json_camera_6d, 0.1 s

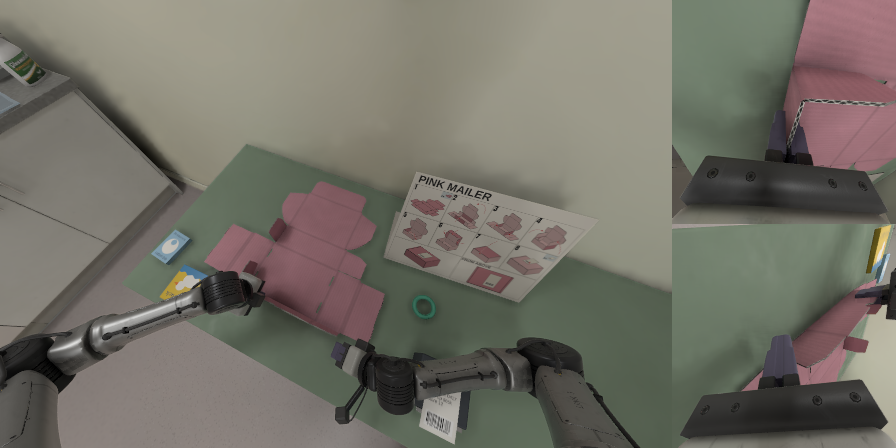R 6 329 579, -64 7 77, -64 -60 -48, 0. L -229 203 647, 8 32 94, 41 -87 26, 2. Base. Head 0 62. Camera 713, 0 -47 -88
{"right": {"position": [0.006, 0.329, 0.579], "rotation": [-0.424, 0.800, -0.425, -0.641, -0.596, -0.484], "gripper": 0.000}, "left": {"position": [-0.229, 0.203, 0.647], "rotation": [-0.908, -0.368, 0.200, 0.411, -0.874, 0.260], "gripper": 0.002}, "base": [0.000, 0.000, 0.000], "head": [0.002, 1.081]}

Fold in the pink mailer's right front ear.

{"right": {"position": [-0.002, 0.299, 0.595], "rotation": [-0.423, 0.800, -0.425, -0.641, -0.596, -0.485], "gripper": 0.000}, "left": {"position": [-0.230, 0.203, 0.648], "rotation": [-0.907, -0.365, 0.209, 0.412, -0.871, 0.269], "gripper": 0.000}, "base": [0.000, 0.000, 0.000], "head": [0.005, 1.080]}
